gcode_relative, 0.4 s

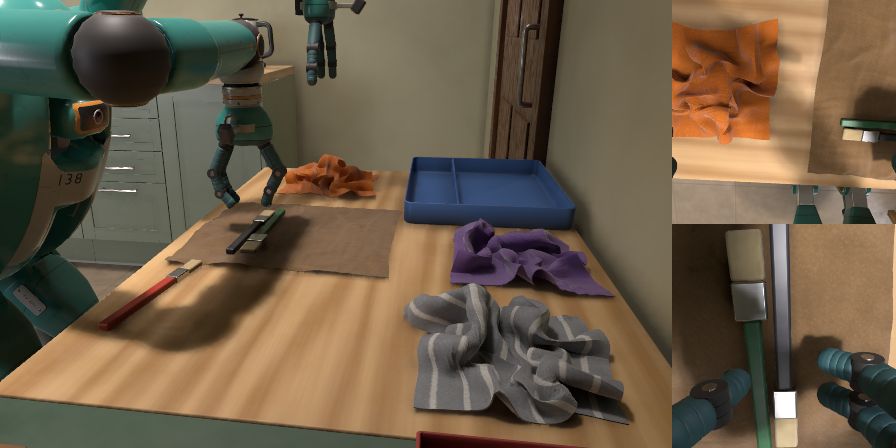R 429 -9 63, 0 1 -100, -100 1 0, 40, tips 0 -29 145, 12 28 147, -12 28 147. L 510 201 242, 0 0 -100, 0 -100 0, 126, tips 0 75 145, 12 -74 147, -12 -74 147. Base. Camera 710 -861 318, -15 93 -32, 99 16 -1

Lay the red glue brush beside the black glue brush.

T1 G91 G1 X-10.5 Y-48.9 Z6.5 A0.0 B0.0 C0.0 S42.8
T1 M100 (thumb) 0.0 -1.0 0.0
T1 M100 (index) 0.0 0.9 0.1
T1 M100 (middle) 0.0 1.1 0.1
